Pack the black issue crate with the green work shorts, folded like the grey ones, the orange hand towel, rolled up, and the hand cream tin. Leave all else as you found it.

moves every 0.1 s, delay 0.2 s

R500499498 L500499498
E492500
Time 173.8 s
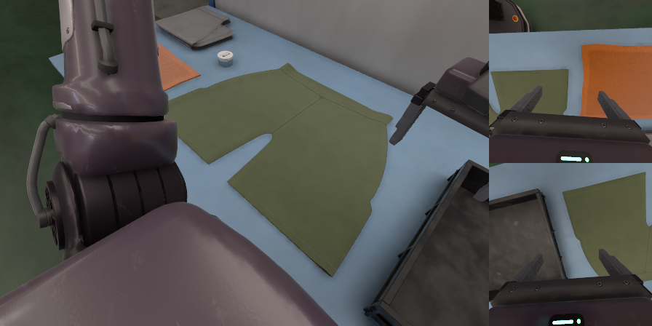C552 R567568302500600500440500580110e554484218 L430579394500600500440500580110e471494326 E553551

E470501
L500499499 E439503
E406504
E379505
E361506
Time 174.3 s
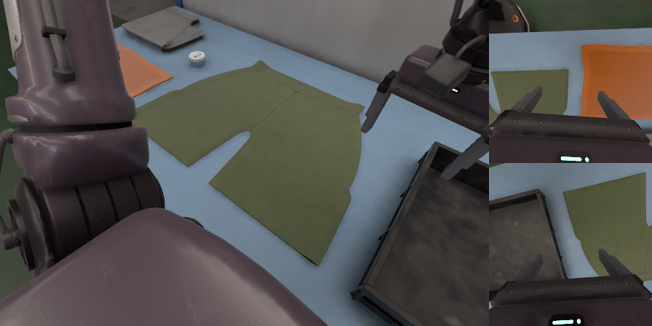C552 R555567312500600500428500570110e555484227 L405579381500600500428500569110e456494320 E544552

E355506
E360506
E377505
E404504
E439503
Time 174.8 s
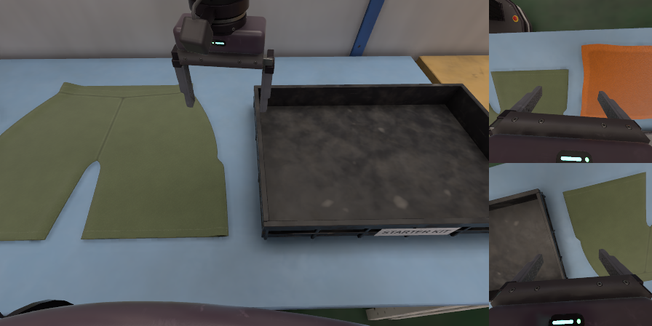C554 R485567328500600500400500503110e543484266 L328579278500600500400500502110e407493267 E502554

R501500499
hold
hold
R501499499
hold
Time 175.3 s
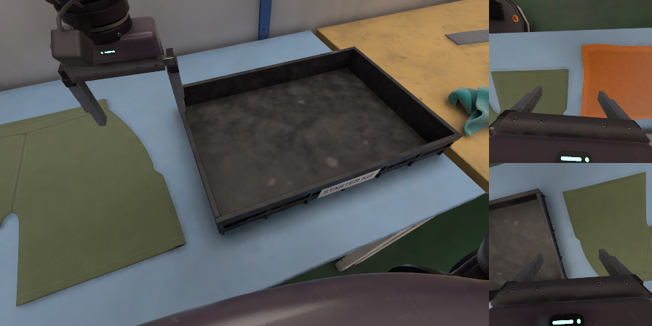C555 R459567320500600500403500475110e532483276 L322578229500600500403500475110e401493241 E486554

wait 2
E508501
E527503
E554506
E584510
E611513
E634515
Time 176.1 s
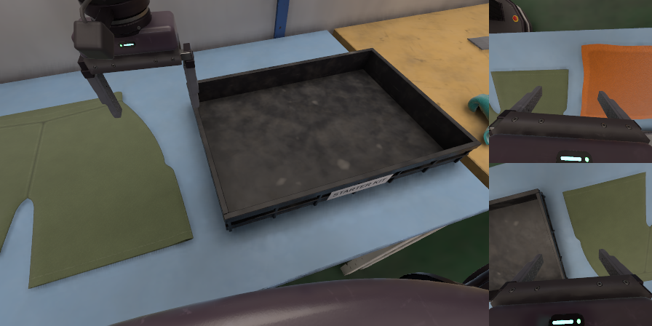C555 R468567324500600500401500485110e536483273 L323578247500600500401500484110e402493250 E491555

E651517
E661518
E663519
E658518
E647517
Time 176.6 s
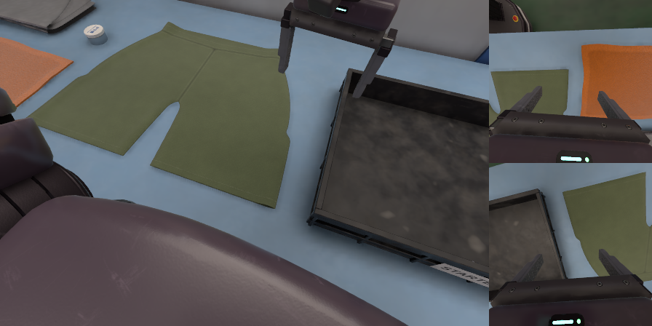C560 R537565323500600500416500554110e555482240 L377577362500600500415500553110e439491312 E533560

E628515
E604512
E574509
E543505
hold
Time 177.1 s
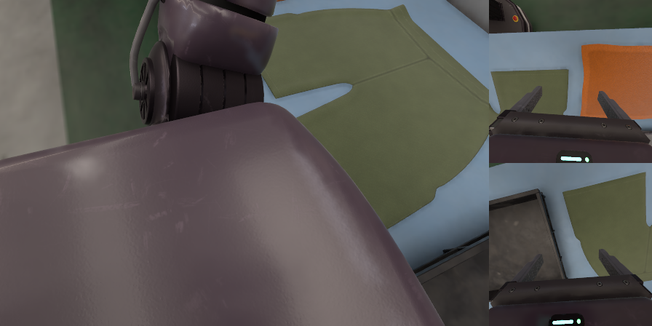C565 R590564273500600500478500598110e544480201 L503575412500600500477500597110e512490333 E577565

hold
hold
hold
hold
hold
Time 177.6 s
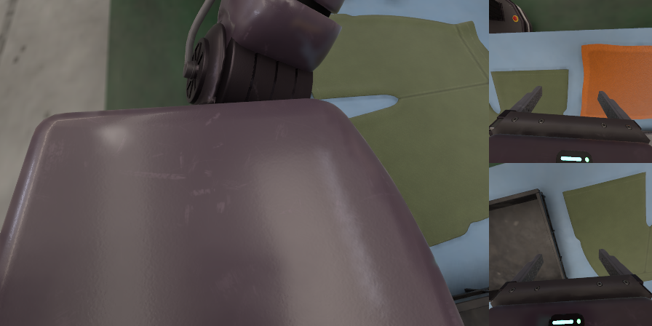C566 R595563260500600500493500600110e539480195 L529575410500600500492500600110e527490331 E586566

L499498499
R499494499e501496502 L499494499e500496502
R499486499e501488502 L499486499e500488502
R499479498e501482502 L499478498e500482502
R499475498e500480502 L499474498e499480501
R499475499e500480503 L499474499e498480501
R499478499e501481503 L499478499e499481502
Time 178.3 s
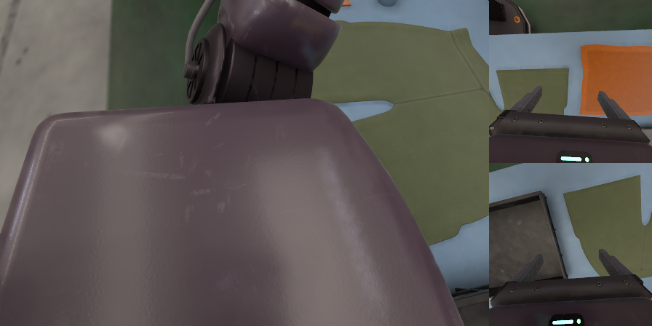C566 R595562259500600500493500600110e539481195 L529574410500600500492500600110e527490331 E586566

R499485499e504482503 L499485499e502483503
R499493499e504489502 Le503491504
R499499499
hold
hold
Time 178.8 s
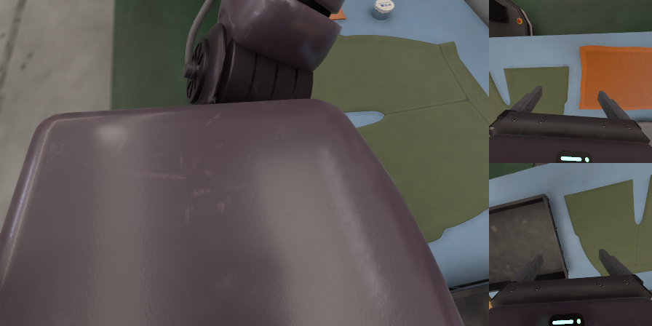C566 R595564259500600500493500600110e539480195 L529575410500600500492500600110e527490331 E586566

hold
hold
R499500498500501500500
R500501497501505500500
R500503495501510500500
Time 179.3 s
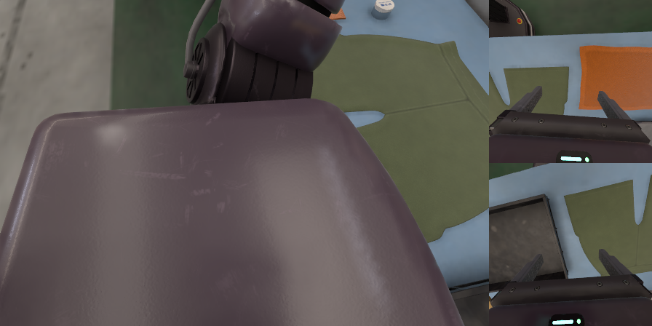C566 R595563259500600500493500600110e539480195 L529575410500600500492500600110e527490331 E586566

R500504493501514501500
R500506491502519501500
R500508490502524501500
R501510488502528501500
R500512485502531502500e511504486
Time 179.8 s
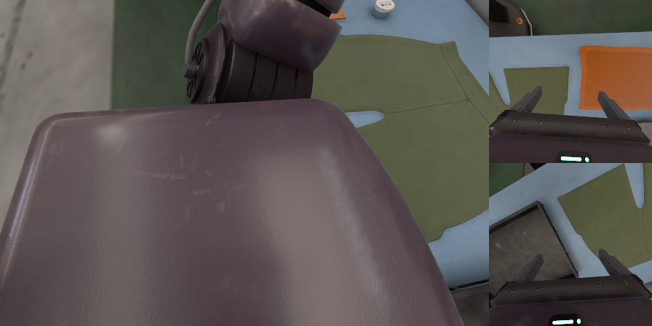C566 R595566256499600503520498598110e542481191 L529575410500600500492500600110e527490331 E586566

R500513483501534502500e511505485
R499513482501537502500
R499514480500539502500
R499515478500540503500
R498516477499541503500
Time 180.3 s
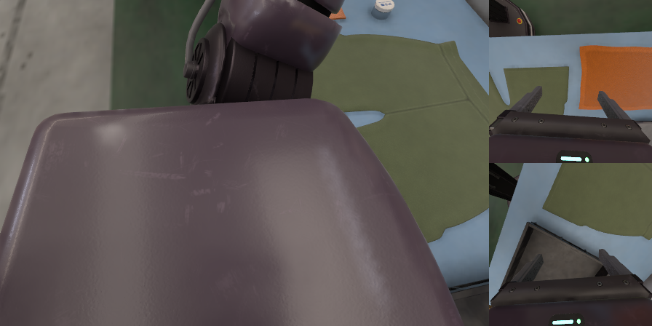C566 R596573248498600506575498566110e548483182 L529575410500600500492500600110e527490331 E586566

R497516476499541502500
R496515476498541502500
R495514476498539502500
R495514476498537501500
R496513476497535501500
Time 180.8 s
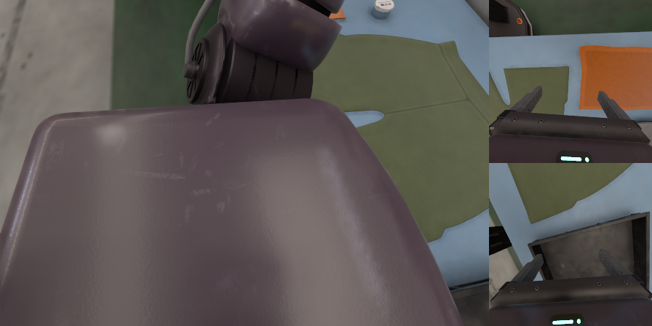C566 R595582236498600505600503494110e556489169 L529575411500600500492500600110e527490331 E586566

R495512477497532501500e509513484
R495511479498529500500e508513484
R496509481498526500500e506511487
R496507484498521500500e505509491
R496505487498517499500e504507493
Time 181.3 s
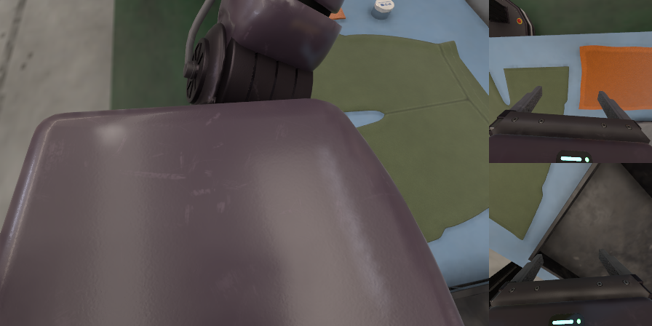C566 R593590224499600502577502437110e560495158 L529575411500600500492500600110e527490331 E586566

R496504491499512499500
R498502494499508500500
R499501496
hold
hold
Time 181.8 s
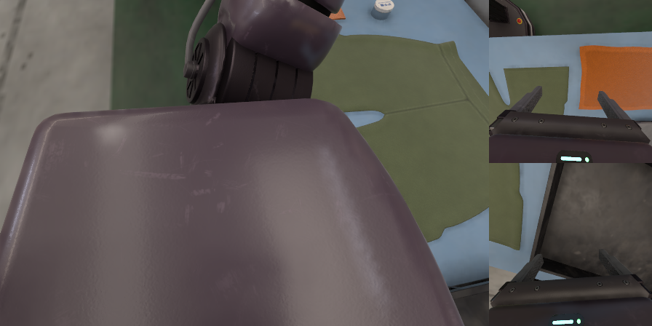C566 R592592219500600500559500419110e561499154 L529575411500600500492500600110e527490331 E586566

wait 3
R498499498
hold
hold
R499499499
hold
hold
L498499499
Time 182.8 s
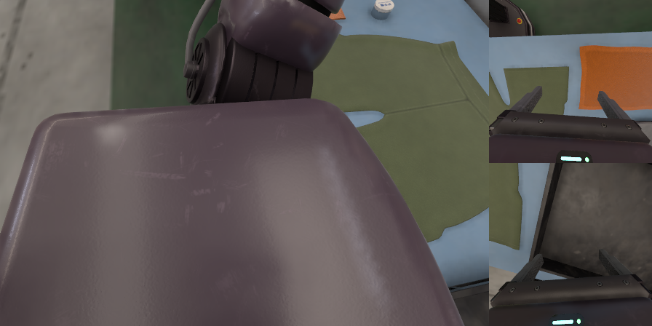C566 R592592218499600499559500419110e561499153 L529575411500600500492500600110e527490331 E586566

L497498500501500501500
L496498500501501502500
L495498501501501503500
L493497502501501504500
L490496503502502505500
L489495503503502506500
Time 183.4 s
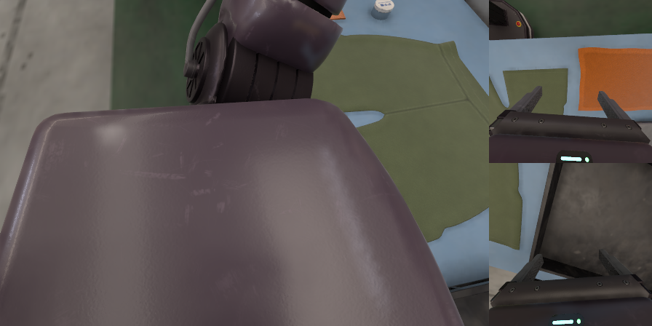C566 R592592218500600499559500419110e561499153 L528575411497600501493499600110e528490331 E586566

L488495504503503508500e509503496
L487494504502503509500
L486492504502503510500
L485490506503504511500
L485489506503504512500e516507495
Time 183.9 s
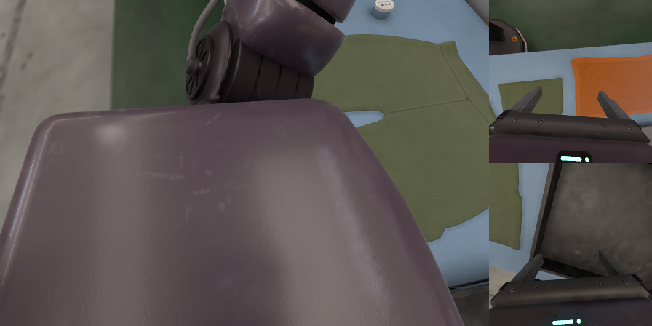C566 R592592218499600499559500419110e561499153 L522572414484599505498494600110e533491329 E586566

L484487505503504513500e516507493
L484484505503505514500e519510493
L485482505503505515500e520512493
L486480505503505516500e520513493
L487477505502505517500e521516492
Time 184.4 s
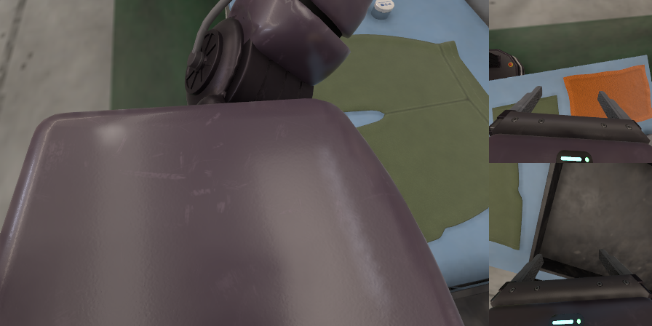C566 R592592218500600499559500419110e561499153 L514566417462592512508490599110e542496326 E586566

L489475504502506518500e522518492
L491473503502506519500e523519491
L495471501501506520500e523521490
L498469500501505521500e522524490
L502467499501505522500e521526489
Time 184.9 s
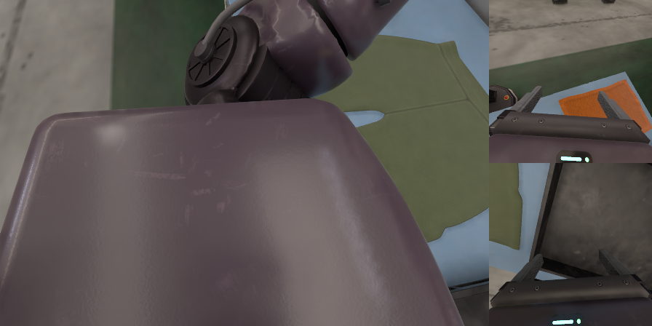C566 R592592219500600499559500419110e561499153 L508554420436574521522491597110e553504321 E586566

L507467497500505522500e521528488
L511467495499505522500e520531488
L516467494499505523500e519534487
L521468491499504524500e517536487
L527470488499504524500e516539485
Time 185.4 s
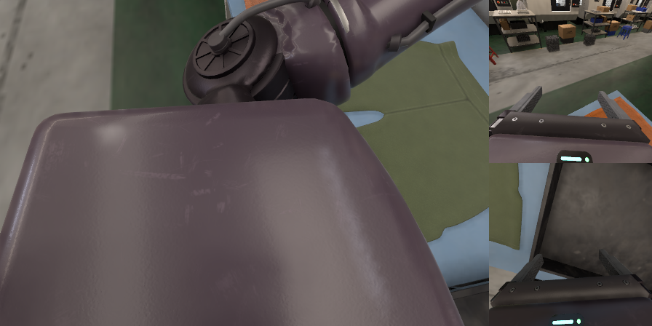C566 R591592219500600499559500419110e561499153 L511536420414542529533503594110e564518315 E586566

L532474486499503524500e513541486
L537478483499503524500e509543485
L541483481498503524500e508542482
L544488478498502524500e504544483
L547494475498501524500e501546483
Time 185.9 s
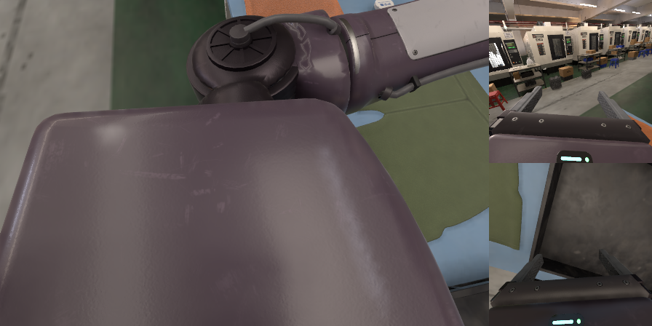C566 R591592219500600499559500419110e561499153 L528521414406501535534522591110e572539307 E586566

L549501472498501524500e498546482
L550509469498501524500
L551516466498501523500
L551519463501502522500
L554516460510508519500
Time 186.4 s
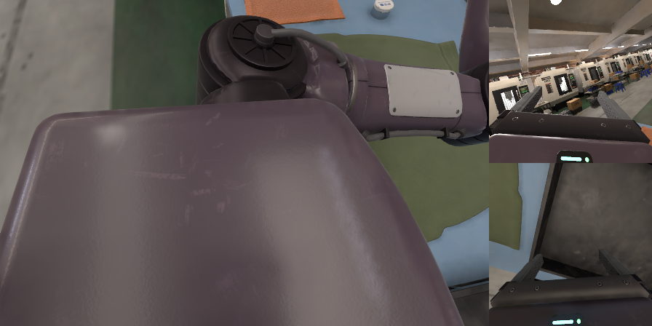C566 R591592219499600499559500419110e561499154 L555521400416462539523540589110e572564296 E586566

L562503456526520512500e482538499
L568487453539535504500
L567483450544546500500
L567490446544552501500
L567501440541558503500e485518526
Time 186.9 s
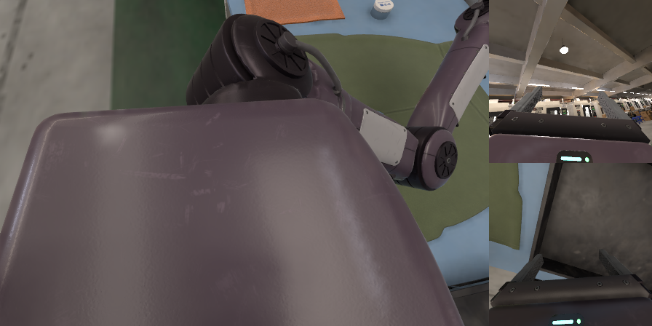C566 R591592219500600499559500419110e560499154 L589525378443427538541515590110e563586291 E586566

L567510435537564506500e487513524
L566513434534569511500e492504528
L560509445532570518500
L548502466531563526500
L533498486530548531500
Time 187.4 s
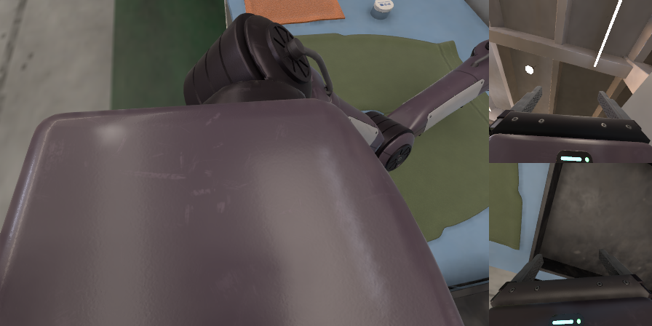C566 R591592219499600500559500419110e560499154 L627527345485403517598483494110e556594303 E586566

L523498491533525532500e495472553
L521499480537496521500e497469543
L521498470536476503500e500476527
L521499466533469490500e503482515
L519500467531469483500e503485510
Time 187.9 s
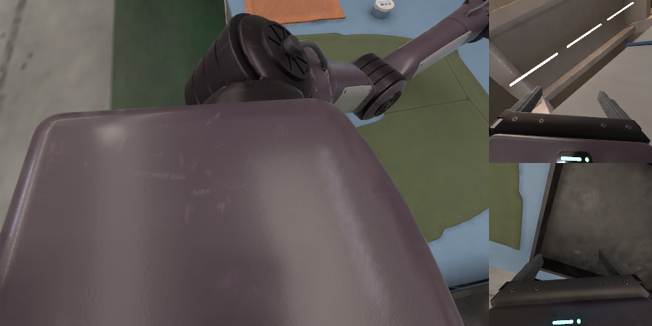C566 R591592219500600499559500419110e561499153 L647530332533415458567552447110e554584326 E586566

L516502470531471481500e502486508
L514505472531472479500e502487507
L514508474530473478500e504488505
L514511474530475477500
L513513475531477476500
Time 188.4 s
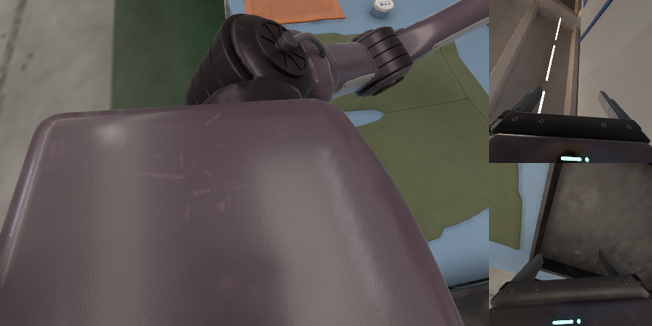C566 R591592219499600499559500419110e560499154 L658532315543437435590537523110e554577332 E586566

L511514477532479475500
L510516480532481475500e503486504
L510518480531483474500e505487501
L510523473532486474500e506488500
L507526462533492478500
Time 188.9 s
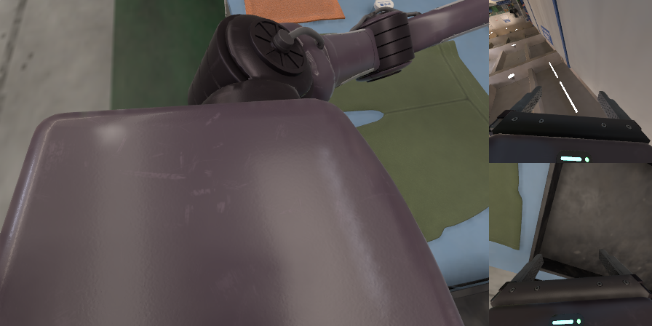C566 R591592219500600499559500419110e560499154 L666540303549459423572469562110e554572335 E586566

L503527450529500487500
L498530441524506496500
L493531439522509502500
L490532445522509505500
L488533453521509505500
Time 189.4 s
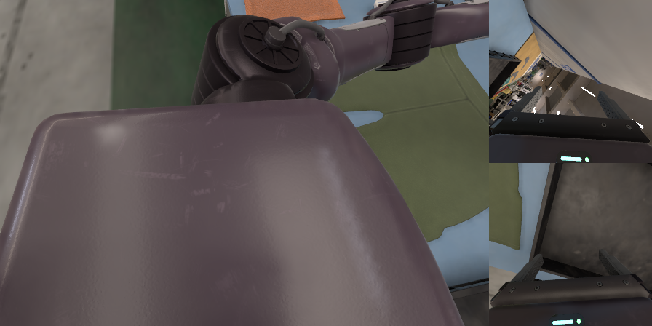C566 R591592219500600499559500419110e560499153 L669556280545490412549420535110e558565333 E586566

L486534461521508504500
L486534469522507503500e511478486
L486534477522507503500e510475486
L487532486522506502500
L489531493522504501500
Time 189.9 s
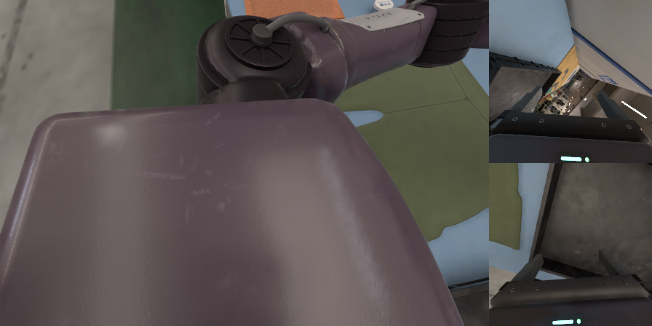C566 R591592219499600499559500419110e560499154 L664575256530530409558419492110e565555327 E586566

L490529499521504501500
L491527505521504501500e507478485
L493524511521503500500
L494520517521502499500
L495517520520501499500
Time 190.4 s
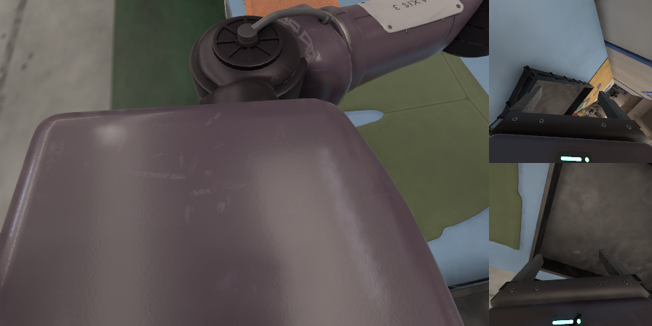C566 R591592219499600499559500419110e560498154 L659592254521565427557431455110e568543320 E586566

L496514523519501500500e504484486
L498511526518501500500e503482486
L499507528518500499500e502484486
L499505529517499498500e501486488
L500501530516499498500
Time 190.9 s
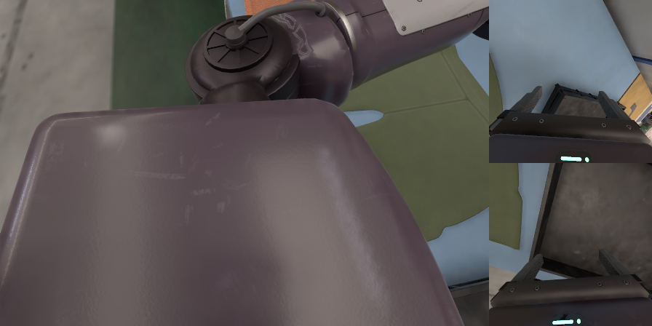C566 R591592219499600500559500419110e560499154 L658601266520587455555452432110e569534315 E586566

L500499530516499498500
L500497529515499499500
L500495529513499499500e500490489
L501493528513499498500e499489490
L500492527512499498500e501493490
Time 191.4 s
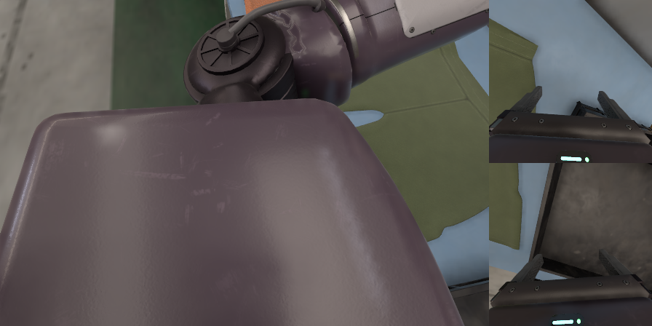C566 R591592219499600499559500419110e560499154 L658602282523596484556473421110e569527311 E586566

L499491525511498499500e500494491
L499491523510498499500e500494491
L500490520509499499500e499495491
L500491519508499499500
L499491517507499499500
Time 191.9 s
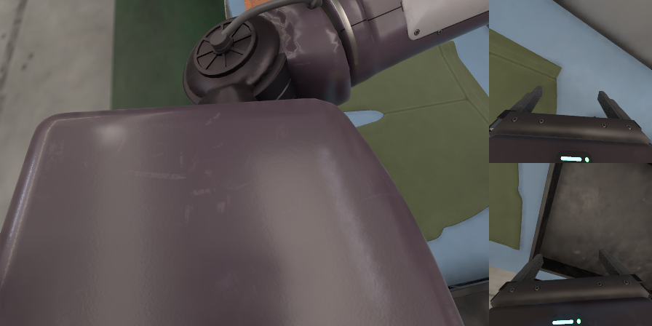C566 R591592219500600500559500419110e560499154 L659598297525597505557489419110e567521309 E586566

L498492514505499499500
L498493511504499499500
L499495509504499499500
L499496506503499499500
L498497504
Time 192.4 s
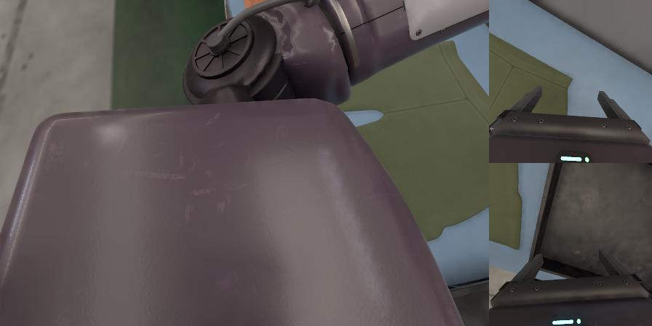C566 R591592219499600500559500419110e560499154 L660593305527595517558498419110e567518307 E586566

L498498502501500500500
hold
hold
hold
hold
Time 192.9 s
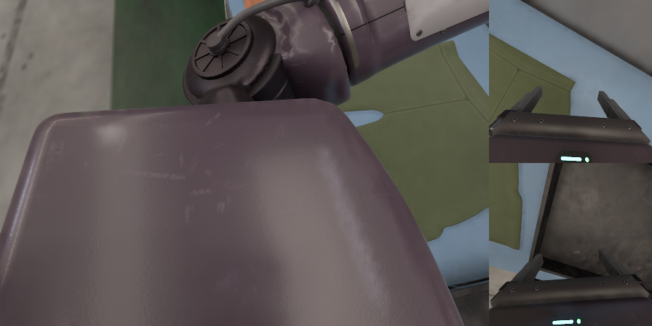C566 R591592219499600500559500419110e560499154 L660592307527594520559500419110e567518307 E586566

hold
L496499500
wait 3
E496498
E478490
E447476
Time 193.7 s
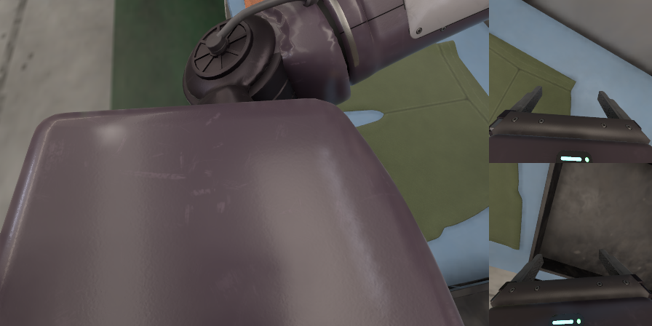C566 R591592219499600500559500419110e560499154 L659592307527594520559500419110e566517308 E586566

E413462
E387451
E376446
E383448
E406458
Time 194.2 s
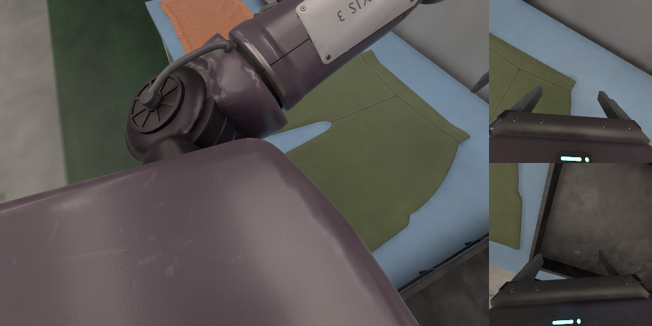C558 R591594246500600499581500442110e583501174 L629595351520594528581500442110e540520322 E568558

E440474
hold
hold
hold
hold
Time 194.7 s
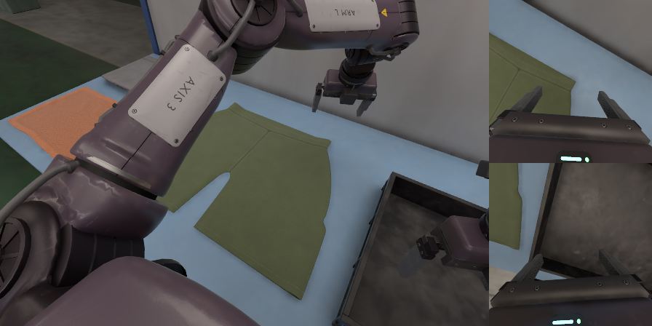C547 R576598283500600499599500485110e600505215 L561599393505594534599500485110e495524328 E541546

hold
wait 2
B499505496
B496514489
B493525481
B490535474
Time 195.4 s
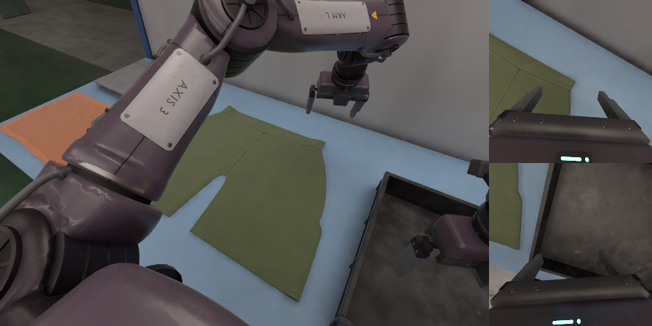C546 R575598284500600499599500486110e600505217 L558599394504594534599500486110e493524328 E540546

B488543468
B487550463
L499500499 B486556458
B485560454
B484563452
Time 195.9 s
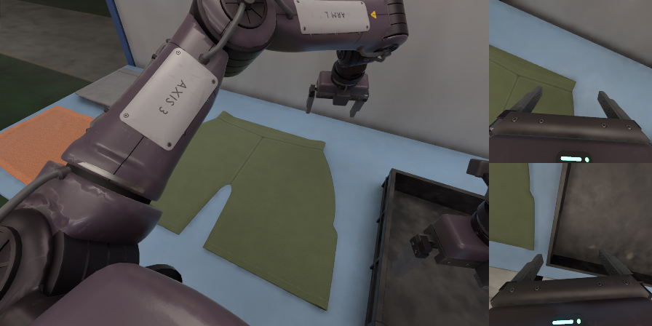C546 R575598284500600499599500486110e603505217 L559598394505594534599500486110e495524327 E540546

B484563452
B485561454
B486557457
B487552461
B488545466
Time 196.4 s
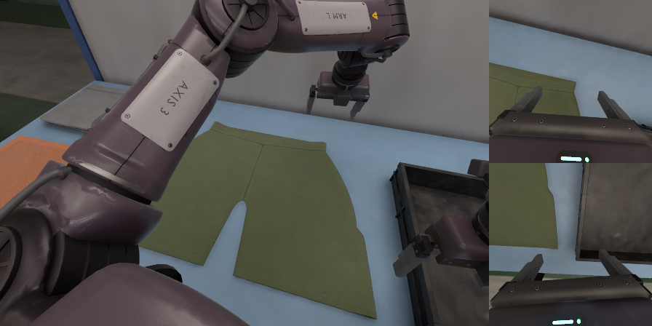C546 R575598284500600499599500486110e604505217 L559598394505594534599500486110e496524326 E540546

B490537472
B492528478
B495517486
B498507494
hold
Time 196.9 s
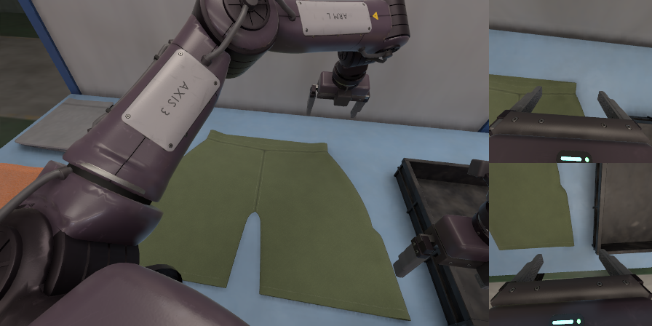C546 R575598283500600499599500486110e602505216 L559599394505594534599500486110e496524327 E540546

hold
hold
hold
hold
hold
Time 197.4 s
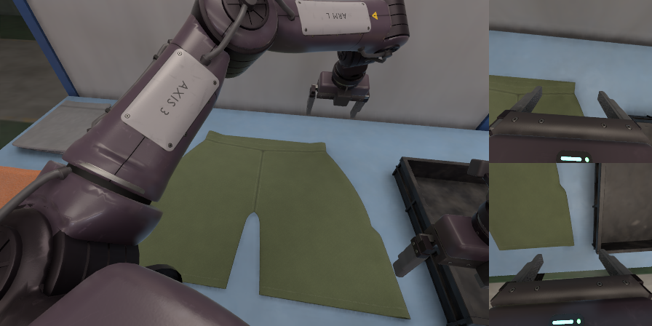C546 R575598284500600499599500486110e600505216 L559599394504594534599500486110e494524328 E540546

hold
hold
R499503499500500500495 L499502498500500500495
R499506499500500500486 L499505498500500500486
R499510499 L499510499e504514504
